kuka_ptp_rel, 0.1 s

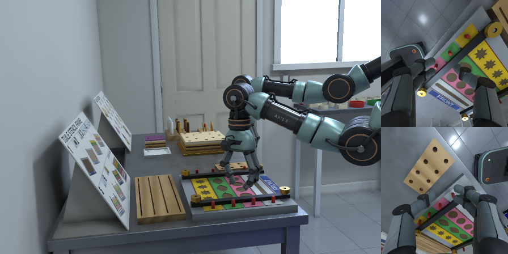R joints 53 -7 45 -4 -98 -166, 661 -168 101, 0 0 -100, -99 15 0, 35, tips 0 -27 145, 12 26 146, -12 25 146. L joints 33 -10 80 -9 -113 165, 570 171 100, 0 0 -100, 96 -29 0, 35, tips 0 26 146, 12 -26 147, -12 -25 147. Torso joints 800. Base. Camera 286 1100 450, 41 -89 -20, -91 -41 -3

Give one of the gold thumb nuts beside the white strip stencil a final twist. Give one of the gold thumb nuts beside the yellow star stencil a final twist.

R: PTP_REL {A1 -0.13, A2 -0.01, A3 0.28, A4 -0.02, A5 -0.13, A6 -0.02}
R: GRIP(35.0)
L: PTP_REL {A1 -0.06, A2 -0.03, A3 0.14, A4 -0.04, A5 -0.06, A6 -0.02}
SET_base({forward 1.4, left -21.3, turn_left 2.06})
